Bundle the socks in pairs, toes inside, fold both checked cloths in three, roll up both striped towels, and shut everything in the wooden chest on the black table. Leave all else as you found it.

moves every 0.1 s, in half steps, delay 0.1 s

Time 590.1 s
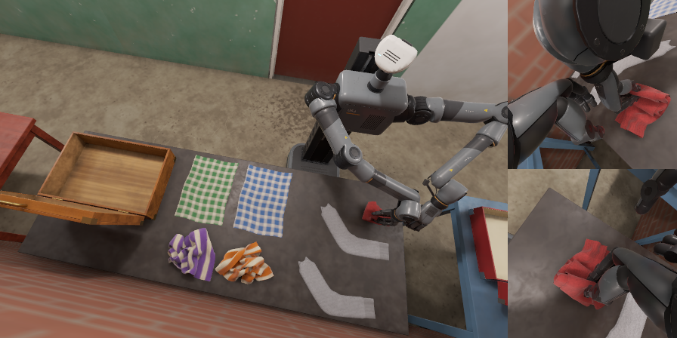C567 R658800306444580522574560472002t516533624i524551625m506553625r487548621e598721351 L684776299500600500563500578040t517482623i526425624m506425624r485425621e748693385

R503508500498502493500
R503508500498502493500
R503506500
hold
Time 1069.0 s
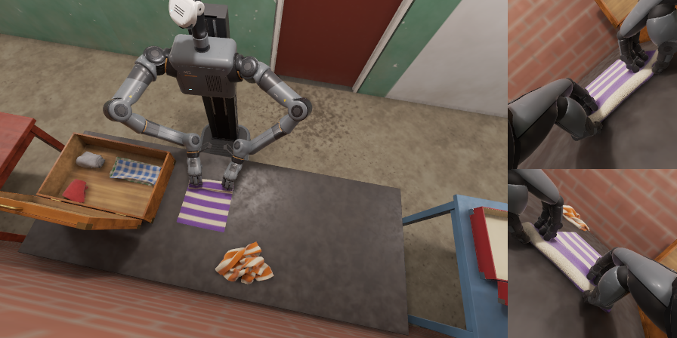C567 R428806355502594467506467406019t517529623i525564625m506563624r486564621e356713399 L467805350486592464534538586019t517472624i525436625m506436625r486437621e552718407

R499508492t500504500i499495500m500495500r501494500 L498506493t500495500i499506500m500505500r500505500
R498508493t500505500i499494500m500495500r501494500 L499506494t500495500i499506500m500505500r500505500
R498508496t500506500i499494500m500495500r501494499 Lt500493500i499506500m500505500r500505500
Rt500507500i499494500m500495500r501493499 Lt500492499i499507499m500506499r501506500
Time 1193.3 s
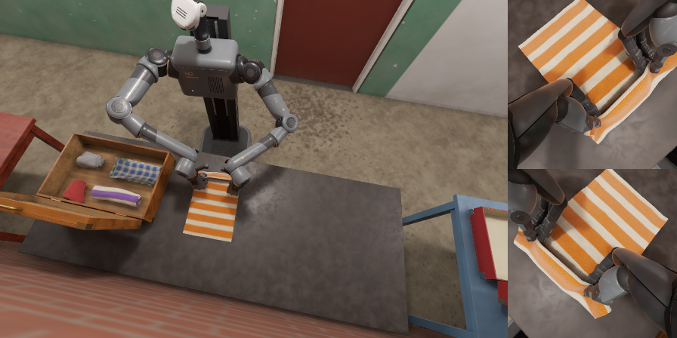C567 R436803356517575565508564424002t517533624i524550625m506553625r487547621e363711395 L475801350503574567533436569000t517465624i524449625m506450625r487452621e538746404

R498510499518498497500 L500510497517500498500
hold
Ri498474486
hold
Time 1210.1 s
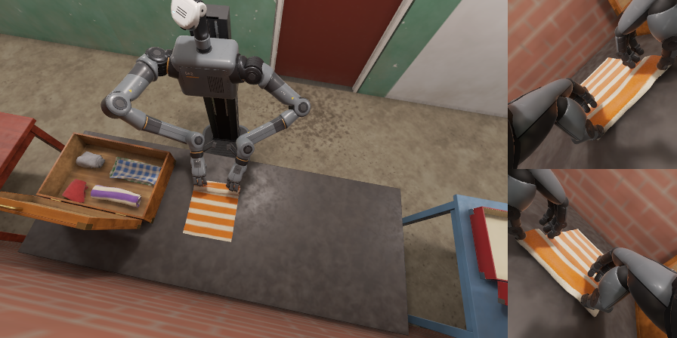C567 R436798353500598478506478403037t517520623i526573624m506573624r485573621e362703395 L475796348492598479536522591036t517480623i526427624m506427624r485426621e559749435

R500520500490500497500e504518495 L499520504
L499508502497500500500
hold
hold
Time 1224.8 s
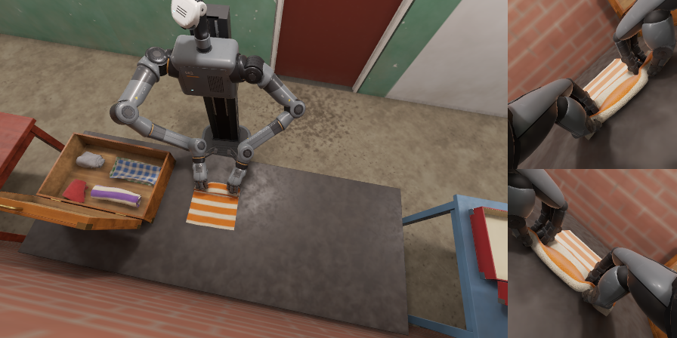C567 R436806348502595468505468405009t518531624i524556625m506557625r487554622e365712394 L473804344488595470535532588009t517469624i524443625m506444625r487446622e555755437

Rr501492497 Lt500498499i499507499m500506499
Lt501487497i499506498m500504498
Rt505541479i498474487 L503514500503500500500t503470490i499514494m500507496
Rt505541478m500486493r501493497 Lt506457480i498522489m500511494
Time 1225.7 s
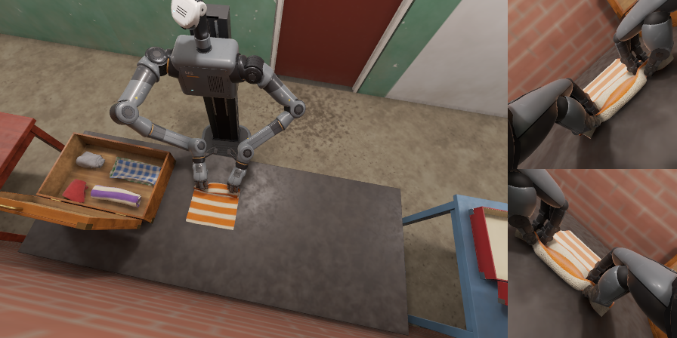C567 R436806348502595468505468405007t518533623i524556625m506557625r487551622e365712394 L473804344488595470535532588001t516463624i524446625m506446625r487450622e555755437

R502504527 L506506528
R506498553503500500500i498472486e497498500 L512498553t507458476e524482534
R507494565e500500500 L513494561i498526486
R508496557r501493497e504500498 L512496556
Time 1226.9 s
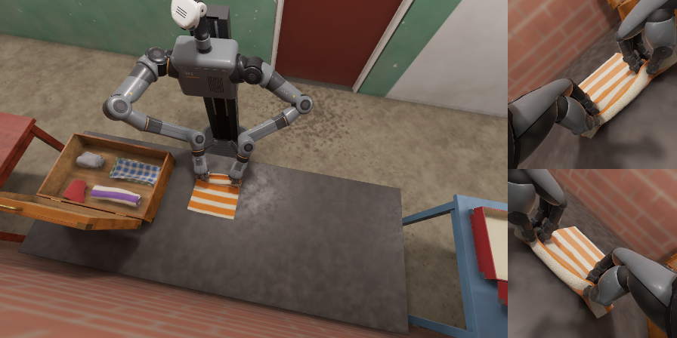C567 R437801359505600495505495400006t518533624i524555625m506555624r487548621e360703396 L475799355492600497536506593000t516463624i524447625m506446625r487452621e562742432

R491488470529500495500i498472486e503460502 L498490468529500495500t507457476
R492490465531500496500t505544477m500487494 L496490463531500496500i498525487m500515492
R491494463531498496500 L497492462532500495500
R491498463531498496500 L498496460531500494500
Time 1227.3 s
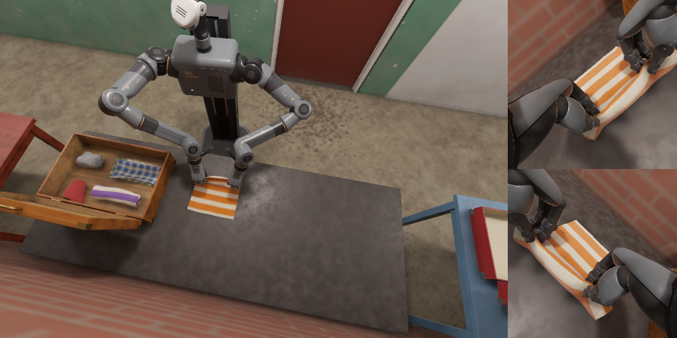C567 R436799353509598517505517402006t518532624i524554625m506553624r487548620e362695396 L474797349495598520536483592000t516463624i524447625m506446625r487452621e557738419

R490498461531500496500i498473487 L497498459531500494500
R490500461531500496500t505546476i498473487m500488494 L495500461529500495500
R490502461531500496500i498473487 L495502461529500495500
R491504463531500496500i498472486m500487494 L497506462531500494500
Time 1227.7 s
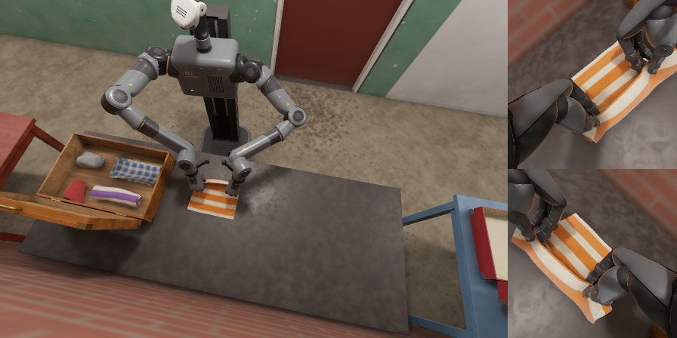C567 R435799345513591538506538408005t518532624i524553626m506553624r487547620e368692394 L473797341499591541535462586000t516464624i524448625m506446625r487452621e547737407

R493508467531500496500 L497508465531500494500
R492510471531500496500 L498510470529500495500
R493512477531500496500t505546476 L499514476529500495500
R495514481531498496500i498472486 L499516479531500494500
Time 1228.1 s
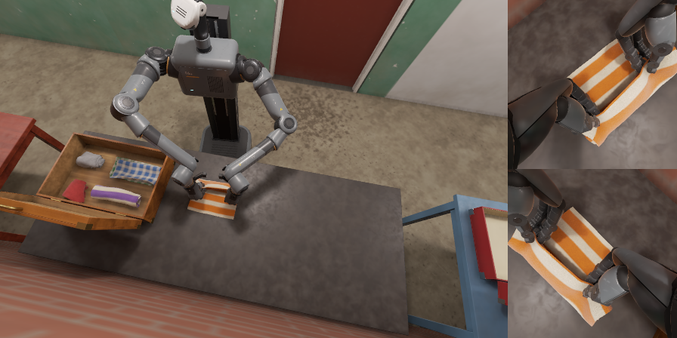C567 R434800340516580558507557418004t518533624i524553626m506552625r487547620e373702392 L473799336502580561533442575000t515464624i524448625m506446625r487452621e535737397

R496516486531498496500 L500516484529500492500
R495518491529500495500m500487493 L500516490527500496500
R497512498520500498500m500487493 L501510496517500498500
L501504498
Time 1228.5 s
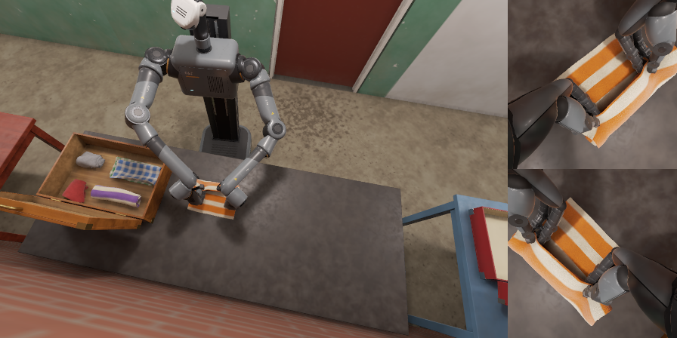C567 R434803338518567572509572431004t518532625i524552625m506552624r487546620e381713390 L472801334503567575532429562000t515464624i524448625m506446625r487452621e523737391

Rt505547475
hold
R496502499500500500500
R496502499t505546476 Lt508458477
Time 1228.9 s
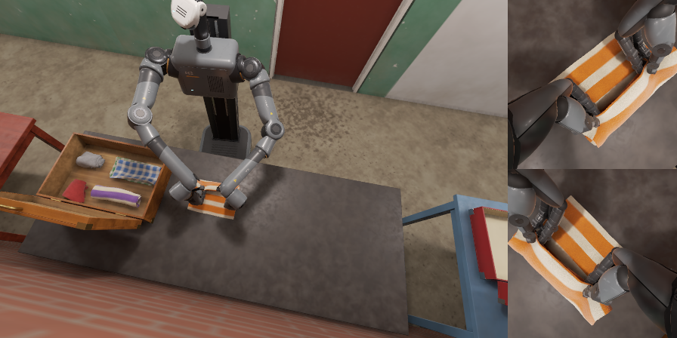C567 R434803338518567572510572431003t518532625i524552625m506552624r487546620e381714390 L472801334504567574531428562000t515464624i524448625m506446625r487452621e523737391

R496498499t503534486i499485493m500496497r500505500 L502498497t505470485i499514493m500507495r499493501
R497494498t499508497i501505499m500511500r498518502 L502496497t502496497i501493500m500491499r499486501
R497492498t498488499i502520499m500516500r498522502 L502494497t502515500i502479500m500480500r498476501
R497492498t498484500i502521499m500520500r498523500 L502494497t502519500i502478500m500482500r498482500
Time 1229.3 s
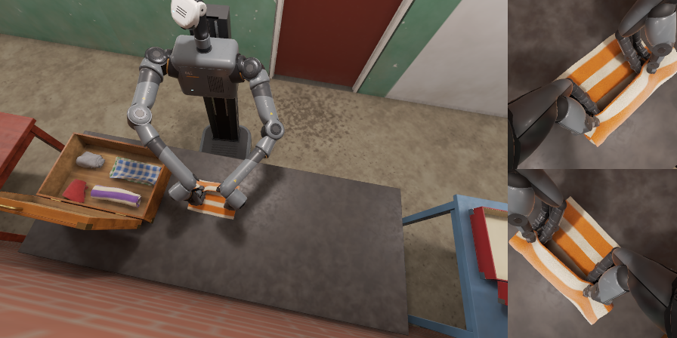C567 R434802338518567572510572431012t518533624i525560625m506562625r486561621e381713390 L472800334504567574531428562008t516464622i525441625m506438625r486439622e523736390

R498490496t499482499i502520498m500517499 L501490496t501521501i502481499m500485500
R499488494t500491499i501509499m500509500 L498488496t500509500i501493499m500495499r499494499
R499488494t500499499i500501500m500502500r500502500 L498488493i500499500m500499500
R499488494m500498501e507490498 L498488493
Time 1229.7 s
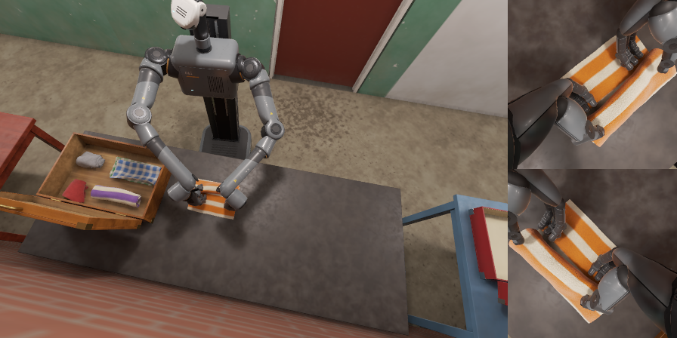C567 R434799337518567572509572431043t517517623i526577624m506577624r485575620e381712390 L472798332504567574531429563041t517482623i526424624m506425624r485427621e522735390

R498488493m500498500 L498488493
R501486493499498502500 L499488494498502499500
R500484497490498503500i500499500 L498484496490504500500e516488502
R500480500481496505500 L498480499480504499500
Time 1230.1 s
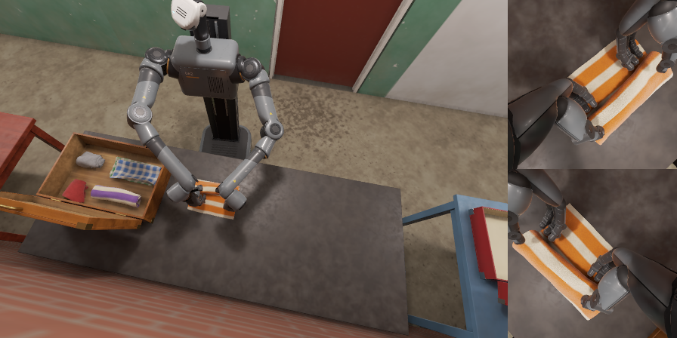C567 R433797335517569571509570429040t517519623i526575625m506575624r485575621e381709390 L472795331505569572532430564040t517482623i526425625m506425625r485426621e523734389

R500478500475496509500 L500478503476504501500
R503480502475496509500 L500478503475506503500
R502480501475496509500 L500480500476506501500
R500480503477496507500 L499482502474506500500
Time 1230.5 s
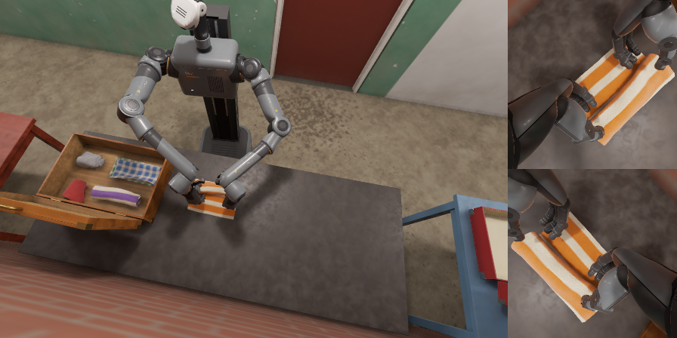C567 R433793335510581557508557418040t517519623i526574625m506575624r485575621e376699391 L472791331507581558535443575040t517482623i526425625m506425625r485426621e532733393

R500482513474498507500 L501484511473504502500
R503484525469500506500e488434516 L505484522471502505500
R505484532469500504500e494432518 L508486529471500505500
R505484532471500505500 L506486531471500505500
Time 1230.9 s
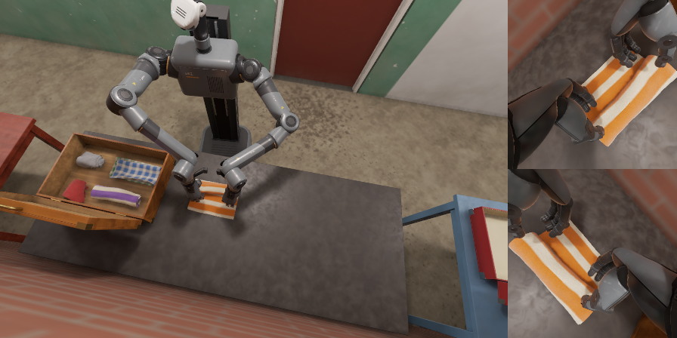C567 R434789338506592538507538408040t517519623i526574625m506575624r485575621e373686394 L473788334506592539537462584040t517482623i526425625m506425625r485426621e543733400

R502486532471500505500 L505488529469500506500
R501490531471500505500 L503490528469500506500
R504494531472500503500 L506494528472500503500
R505498529473500502500 L506500528475500503500
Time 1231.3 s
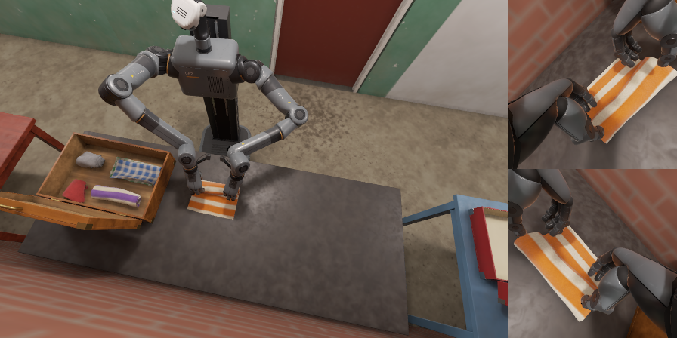C567 R434787344502598518506517402040t517519623i526574625m506575624r485575621e370679397 L474786339503598517538483591040t517482623i526425625m506425625r485426621e553733410

R503504528475500503500 L504504527475500506500
R503504528473502504500 L504504527475500506500e529502544
R505504529473502504500 L506504528475500503500e528502542
R503504528475500503500 L506504528476500504500
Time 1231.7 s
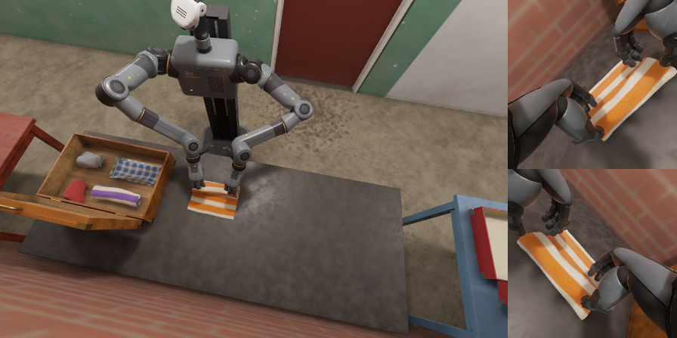C567 R435788350499600498505498400040t517519623i526574625m506575624r485575621e367683397 L475786344500600498539502592040t517482623i526425625m506425625r485426621e559734420

R502502517484500500500 L503504518485500503500
hold
hold
hold
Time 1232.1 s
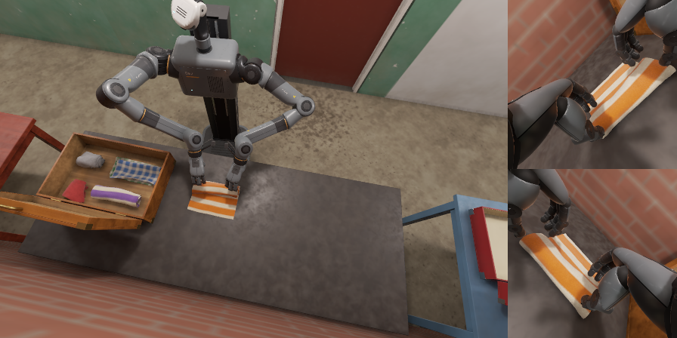C567 R435788352499600491505491401040t517519623i526574625m506575624r485575621e366685397 L475787346498600491538509592040t517482623i526425625m506425625r485426621e561735424

hold
hold
R500500503
Re506494499
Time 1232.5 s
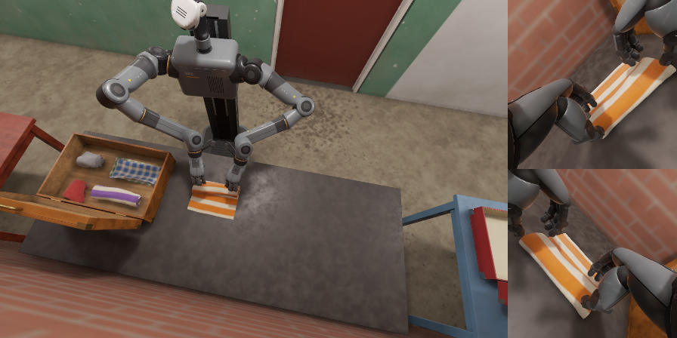C567 R435788352499600491505491401040t517519623i526574625m506575624r485575621e366685397 L475787346499600491538509592040t517482623i526425625m506425625r485426621e561735423

R502500501
hold
hold
hold
R498516499493500499500t500496500i500504500m500504500r500504500 L498514499492500504500
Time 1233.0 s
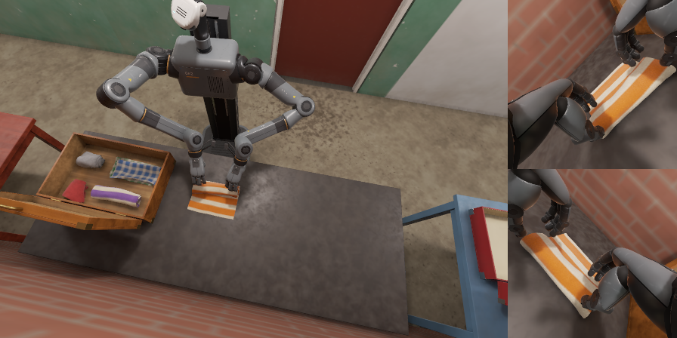C567 R436788352499600491505491401040t517519623i526574625m506575624r485575621e367684397 L475787346499600491538509592040t517482623i526425625m506425625r485426621e561735423

R497530500486500499500 L498530499485498509500
R500538503484500498500 L499538502483498509500
R500538500482500496500e492558491 L500536500483500509500
R500538500482500496500e487570494 L499536502483500509500
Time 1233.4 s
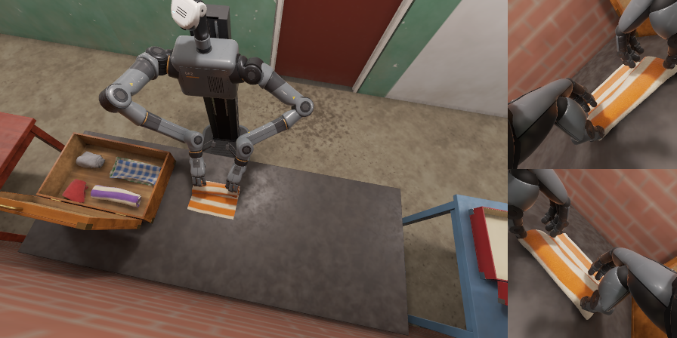C567 R435794352500598482505482402047t516515623i526578625m506578624r485579621e366694395 L475793346493598481537520591040t517482623i526425625m506425625r485426621e561742430

R499536502484500498500 L499536502483498509500
R499522502490500497500 L499522502
L502508501496500502500
hold
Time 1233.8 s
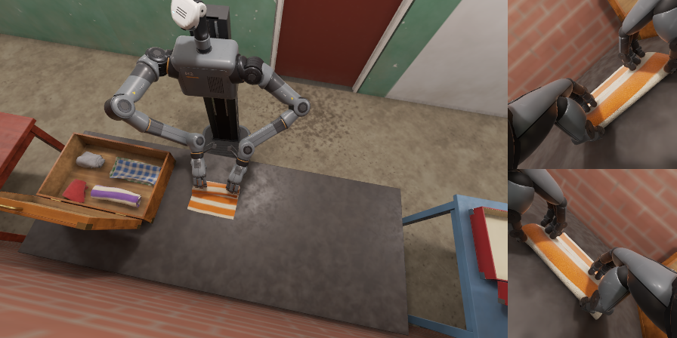C567 R435800352502596473505472404047t516515623i526578625m506578624r485579621e365702394 L474798345489595472535530589040t517482623i526425625m506425625r485426621e560748435

R500500500
hold
R500502500
R500506500 L500506500
R500512500 L499512502
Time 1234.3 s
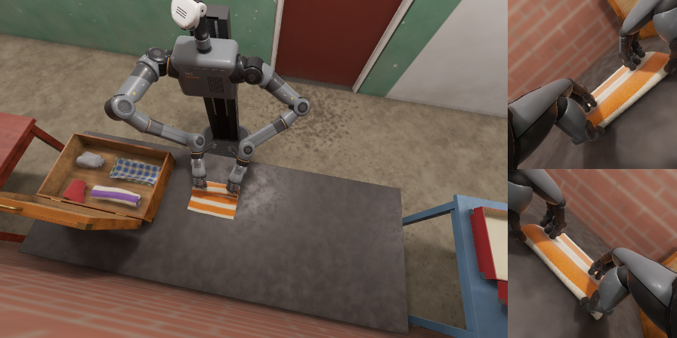C567 R435801352502596473505473404047t516515623i526578625m506578624r485579621e365703394 L475799345489595471535531588040t517482623i526425625m506425625r485426621e559748436

R500516500 L499516502
R500516500e494524501 L500518500
R500516500e492526504 L500518500
R500516500e492526504 L500516500
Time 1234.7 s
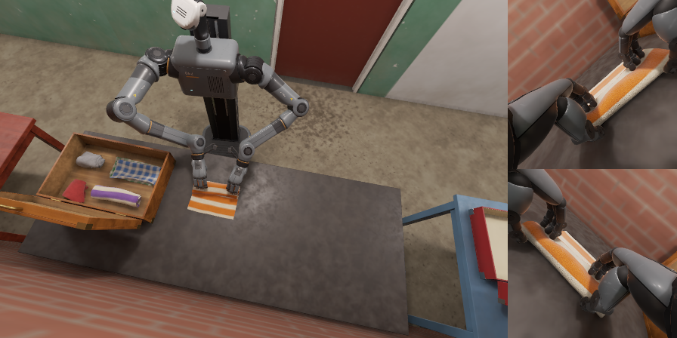C567 R435804352502596473505473404047t516515623i526578625m506578624r485579621e364707394 L474802345489595471535531588040t517482623i526425625m506425625r485426621e558750436

R500516500e496522502 L500516500
R500516500 L500516500
L500512500
hold
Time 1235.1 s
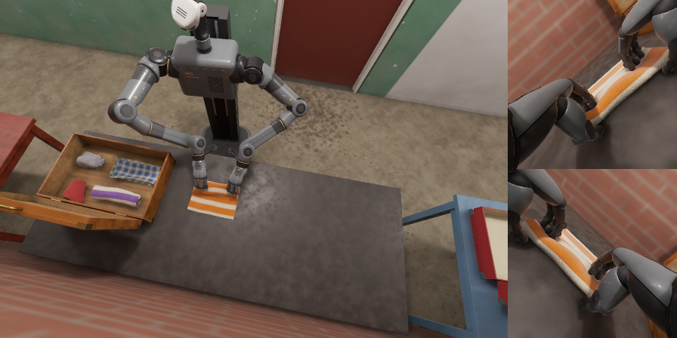C567 R435806352502596472505472404047t516515623i526578625m506579624r485579621e364710395 L474804346489595471535531588039t517481623i526425625m506425625r485426621e558752437

Rt501499501
Rm500500501r500500501 Lt500500501i500501501
R500508497t501502501i500498500m500498501r500498501 Lt500498501i500503501m500503500r500503500
R499510494t501505500i500495500m500495500r500495500 L499510494t500496500i500505500m500505500r500505500
R499510492m500495500r500495500 L499510492t500495500i499507499m500505500
R499510492t500505500i500495500m500494500r501494500 L497510490t500495500i499508499m500505500r500505500
